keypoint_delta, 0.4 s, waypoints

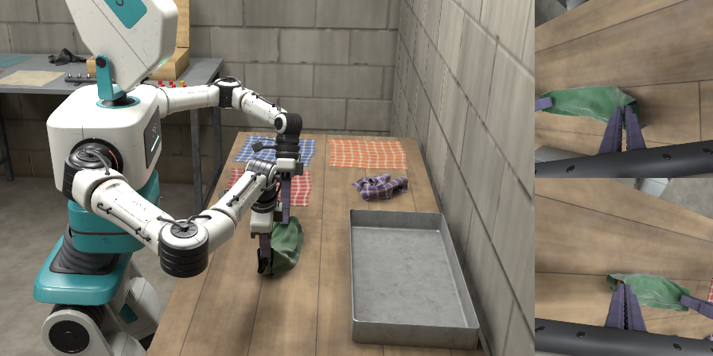R -4 797 1347, 3 94 34, 9 -34 93, 2. L 47 812 1536, -4 93 -36, 9 37 93, 7. Base. Camera 876, 0 41 91, 100 0 0

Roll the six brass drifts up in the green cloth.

R508489499500499504499502495 L502484498499500501500504509 B500500500
